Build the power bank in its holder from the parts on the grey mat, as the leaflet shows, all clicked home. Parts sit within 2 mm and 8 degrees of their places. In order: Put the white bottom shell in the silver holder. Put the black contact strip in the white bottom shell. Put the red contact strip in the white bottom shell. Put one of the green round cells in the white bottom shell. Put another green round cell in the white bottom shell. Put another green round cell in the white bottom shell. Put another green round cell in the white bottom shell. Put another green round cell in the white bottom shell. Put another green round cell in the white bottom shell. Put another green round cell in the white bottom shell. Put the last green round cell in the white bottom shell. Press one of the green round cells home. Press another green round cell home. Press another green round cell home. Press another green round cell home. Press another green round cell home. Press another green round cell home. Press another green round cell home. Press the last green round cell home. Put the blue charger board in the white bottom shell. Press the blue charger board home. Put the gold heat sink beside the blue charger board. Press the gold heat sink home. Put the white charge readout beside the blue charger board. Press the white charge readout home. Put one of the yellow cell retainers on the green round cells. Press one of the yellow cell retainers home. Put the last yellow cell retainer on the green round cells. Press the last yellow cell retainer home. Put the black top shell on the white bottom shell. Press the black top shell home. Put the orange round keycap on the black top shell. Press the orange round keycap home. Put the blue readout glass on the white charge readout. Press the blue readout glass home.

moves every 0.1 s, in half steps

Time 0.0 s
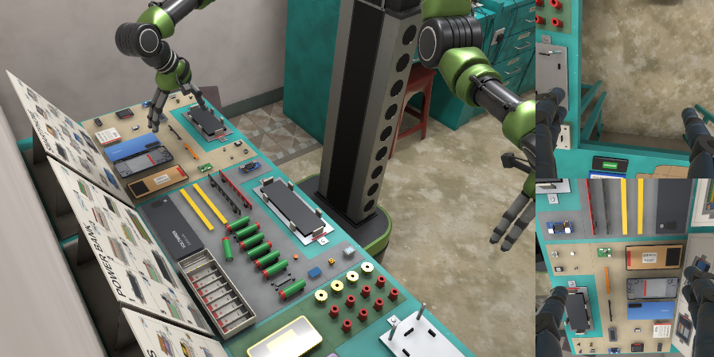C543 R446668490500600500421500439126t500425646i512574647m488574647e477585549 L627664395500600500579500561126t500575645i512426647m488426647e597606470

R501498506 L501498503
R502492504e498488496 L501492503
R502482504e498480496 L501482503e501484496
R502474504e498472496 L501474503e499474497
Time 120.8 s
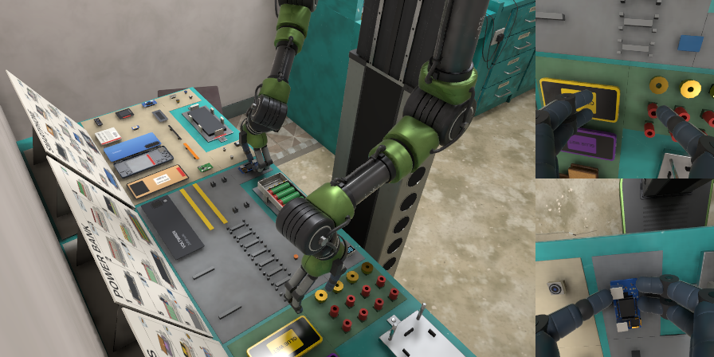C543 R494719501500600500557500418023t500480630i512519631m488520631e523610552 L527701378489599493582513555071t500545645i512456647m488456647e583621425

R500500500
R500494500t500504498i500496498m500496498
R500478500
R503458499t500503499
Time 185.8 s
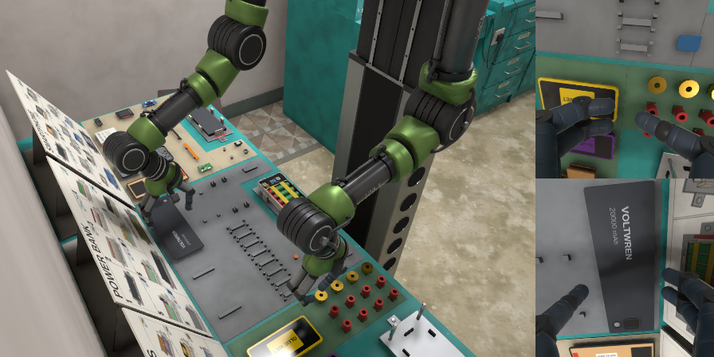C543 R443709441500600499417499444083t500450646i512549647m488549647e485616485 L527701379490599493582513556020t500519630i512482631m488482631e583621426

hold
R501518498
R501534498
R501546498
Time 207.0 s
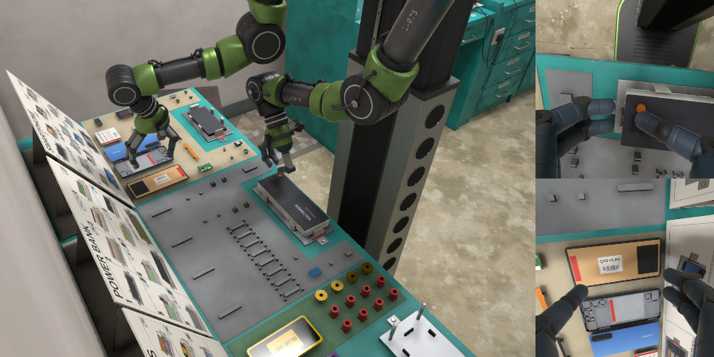C543 R426698484488599492418485444084t500449646i512551646m488551647e498621504 L510707484498600504556505417019t500519629i512482630m488482630e554618436

L503504499
L504514498
L504524498
L504528498
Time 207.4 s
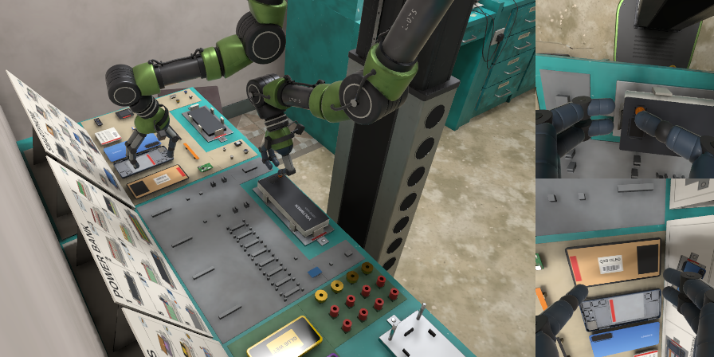C543 R426698484488599492418485444084t500449646i512551646m488551647e499621504 L510710483498600504556504417019t500519629i512482630m488482630e554618437

L503528499
L503526499t500501501
L502526501
Lt500503504
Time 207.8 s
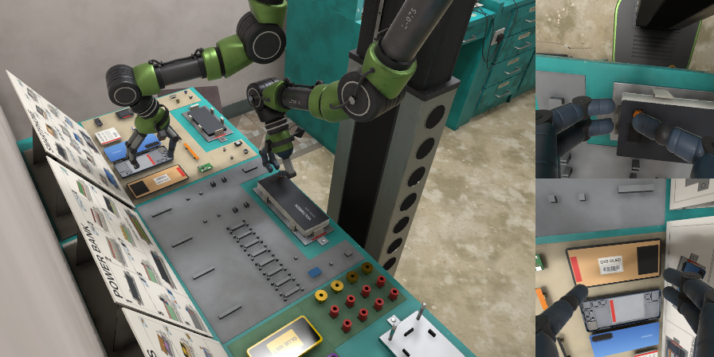C543 R426698483487599492418485444084t500449646i512551646m488551647e498621504 L510712483498600503556504417017t500516624i512482630m488482630e553617438

Lt500504506
Lt500505508
Lt500507509
Lt500509510
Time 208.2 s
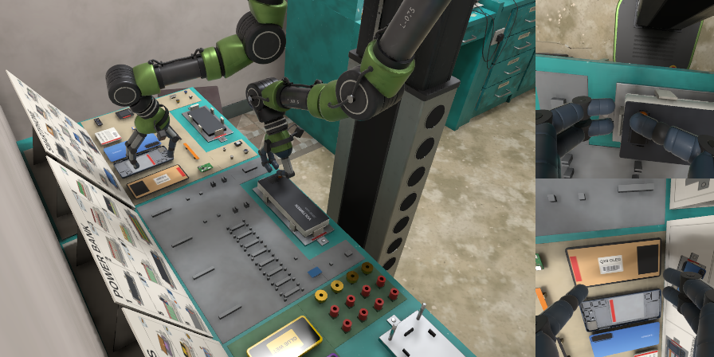C543 R426698484488599492418485444084t500449646i512551646m488551647e498621504 L510712484498600503556504417015t500514625i512482630m488482630e552617439

Lt500511510
Lt500511510
Lt500512510
L505510496t500513510
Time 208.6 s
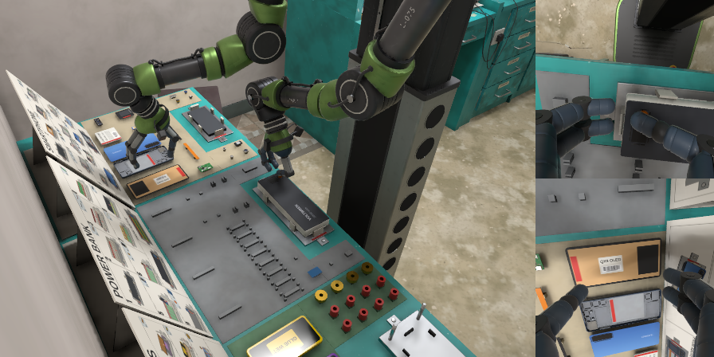C543 R426698484487599492418485444084t500449646i512551646m488551647e498621504 L510711484498600503556504417015t500515627i512482630m488482630e552617439

L505496496t500514509
L510482485t500515509
L517472463
L526472428t500513505
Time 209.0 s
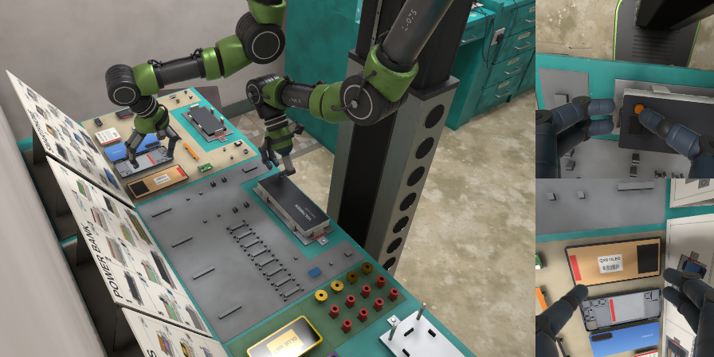C543 R425698484488599491418485444084t500449646i512551646m488551647e499621504 L510708481498600503556504417027t500527636i512482630m488482630e554618436

L533480395t500506501
L537488371500500500500t500494495
L541494357497502501500t500490494
L541498354496502499500
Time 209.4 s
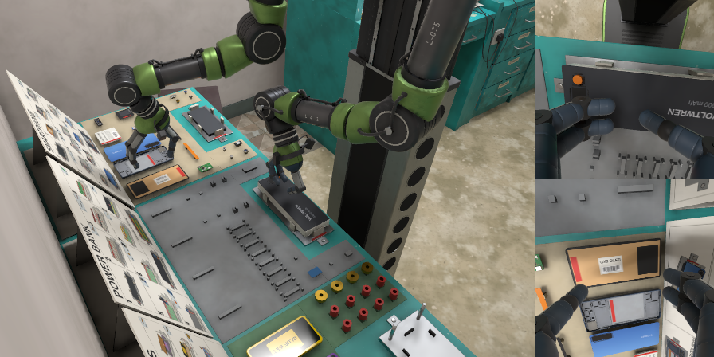C543 R426698483488599492418485444084t500449646i512551646m488551647e499621504 L516706461498600504556504417023t500522631i512482630m488482630e566622422

L543498354t500496497
L543498354496500499500
L543500351496500499500
L543500351496500499500
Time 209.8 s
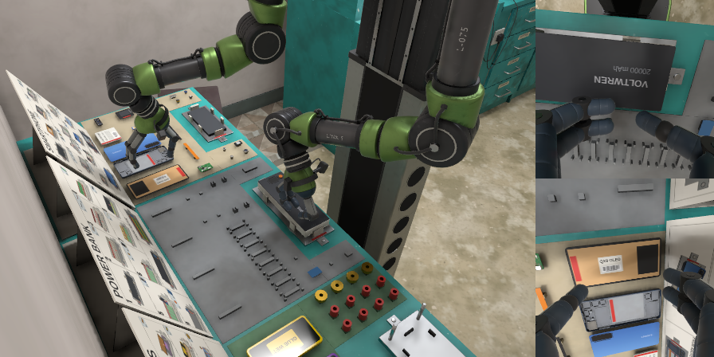C543 R426698484488599492418485444084t500449646i512551646m488551647e499621504 L522706437499600502556503417020t500520629i512482630m488482630e581621410

L543500351496500499500
L543502354496500499500
L542510355496500499500
L536522380
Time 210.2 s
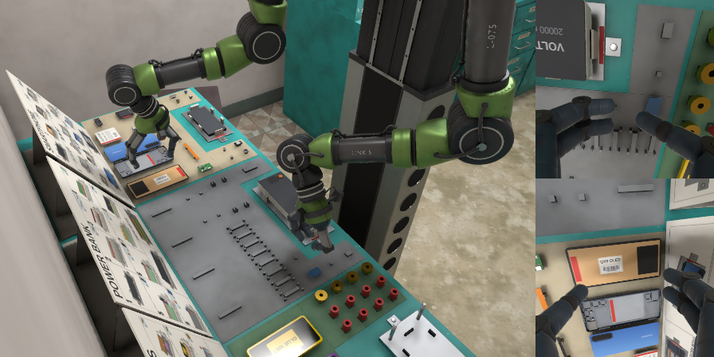C543 R426698483488599492418485444084t500449646i512551646m488551647e499621504 L529707414500600502556502417020t500520629i512482630m488482630e596619410

L525538418496500499500
L514540457
hold
hold
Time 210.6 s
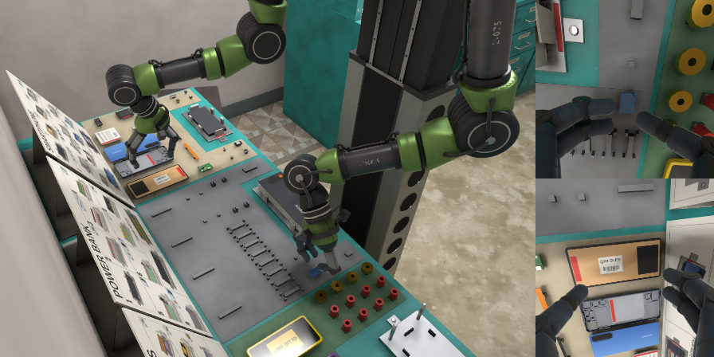C543 R426698483488599492418485444084t500449646i512551646m488551647e499621504 L531712406500600500556500417020t500520629i512482630m488482630e598618414

L501504498
hold
hold
L503514499
L503526499t500499500
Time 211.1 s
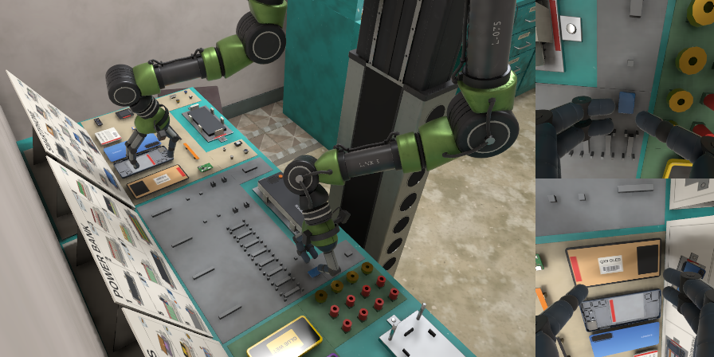C543 R426698483488599492418485444084t500449646i512551646m488551647e499621504 L531713406500600500556500417020t500520629i512482630m488482630e598618414

L503536499500498500500
L503536499
L503526499
L502514501
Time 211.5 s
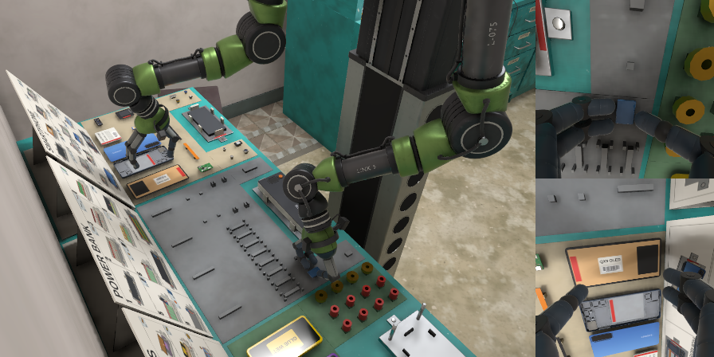C543 R426698483488599492418485444084t500449646i512551646m488551647e499621504 L531719406500600500556500417019t500519629i512482630m488482630e595619415

hold
hold
hold
Lt500495500i500505500m500504500
hold
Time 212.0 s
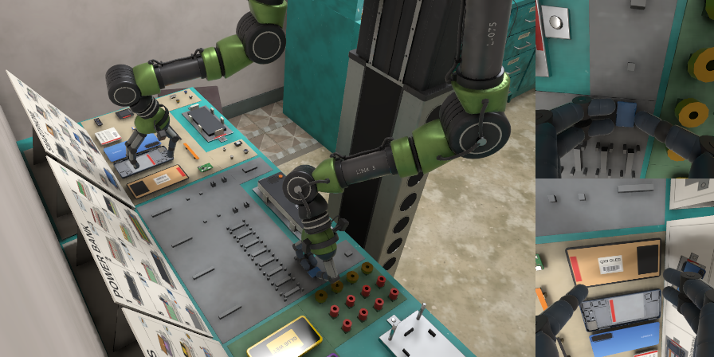C543 R426698483488599492418485444084t500449646i512551646m488551647e499621504 L531719406500600500556500417019t500518629i512482630m488482630e595619415

Lt500495500i500505500m500504500
Li500505500m500504500
Lt500499500i500501500m500501500
Lt500498498i500502498m500501499
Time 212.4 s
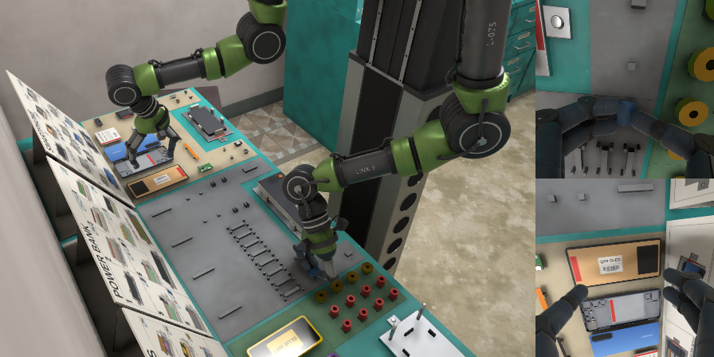C543 R426698483488599492418485444084t500449646i512551646m488551647e498621504 L531719406500600500556500417010t500514629i512486631m488486631e595619414

L503500499
L503496499t500497499i500503499m500502499
L502480501
L502456501
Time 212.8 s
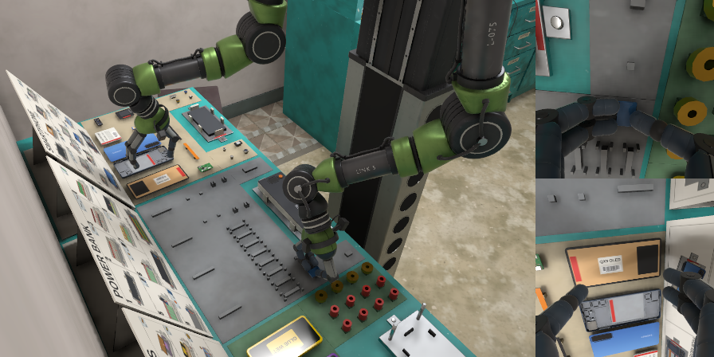C543 R426698483488599492418485444084t500449646i512551646m488551647e498621504 L531718406500600500556500417010t500514629i512486631m488486630e596619414

L496438517
L486430543
L481440566
L477462576
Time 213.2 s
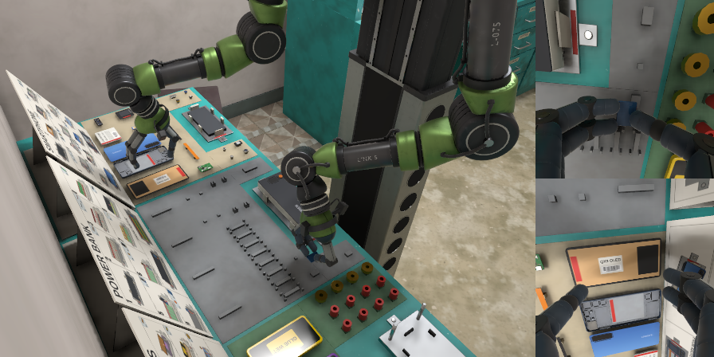C543 R426698483488599492418485444084t500449646i512551646m488551647e499621504 L530708411500600500556500417010t500514629i512486631m488486630e598618412

L476482577
L477494576
L477498576
L479498575
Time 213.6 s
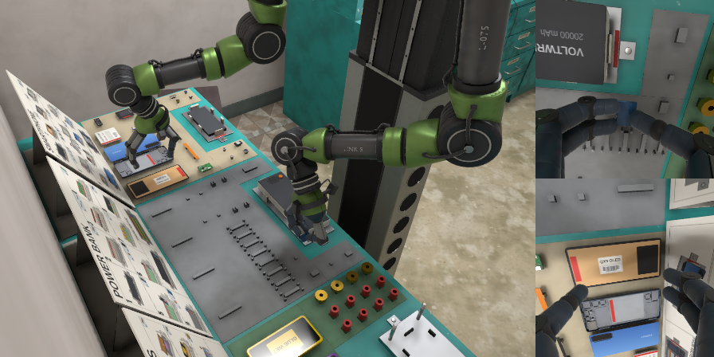C543 R426698483488599492418485444084t500449646i512551646m488551647e498621504 L525706423500600499556499417010t500514629i512486631m488486630e591620409

L477498576
L478500574
L478500574
L477500576502502501500
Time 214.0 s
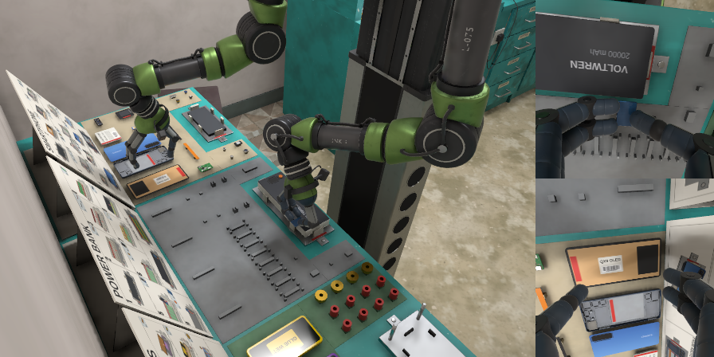C543 R426698483487599492418485444084t500449646i512551646m488551647e499621504 L522706435500600499556500417010t500514629i512486631m488486630e583621411

L478498574
L478498574503502502500
L478498574
L478500574503500502500
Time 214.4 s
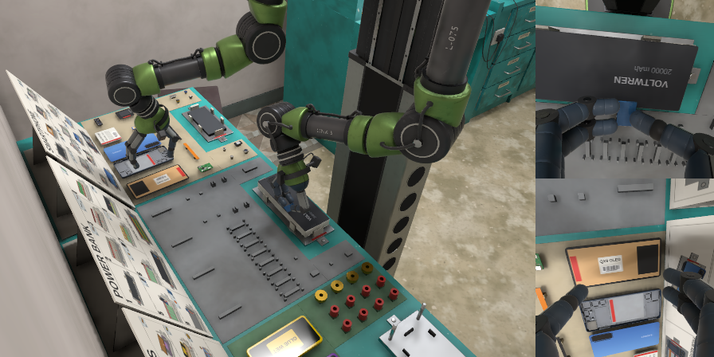C543 R426698484488599492418485444084t500449646i512551646m488551647e499621504 L518706445499600500556501417010t500514629i512486631m488486630e575622414

L478500574503500502500
L478500574503500502500
L475498586
L466498607
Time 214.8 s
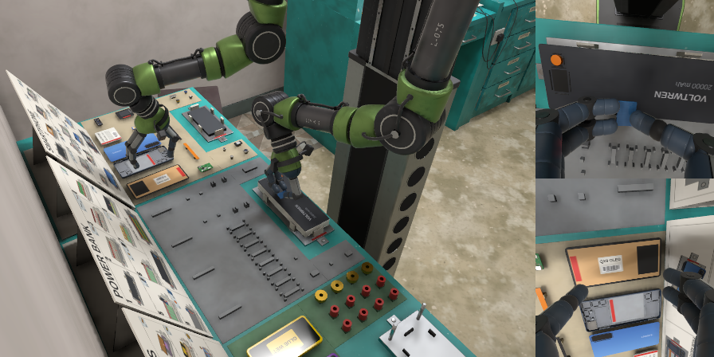C543 R426698484488599492418485444084t500449646i512551646m488551647e499621504 L513706459498600501556502417010t500514629i512486631m488486630e567622420

L464498613499500497500
L469498602498500496500
L479498572498500496500
L490498541
